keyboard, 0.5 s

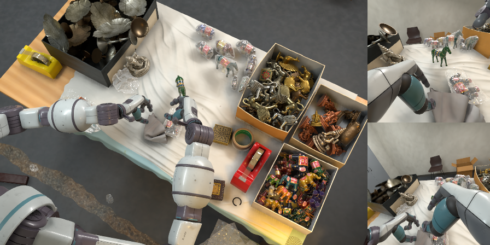R -111 1457 674, -67 69 27, 41 4 91, 21, tips 21 30 153, 23 87 155, 9 54 93. L -231 1633 730, 39 91 -11, -27 0 -96, 22, tips 21 -28 153, 22 -88 155, 9 -54 93. Camera 1680, -4 92 39, 100 4 0

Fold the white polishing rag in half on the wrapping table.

R> d1 f7 w1 i1 q1 j1 x1 L> d2 f14 s1
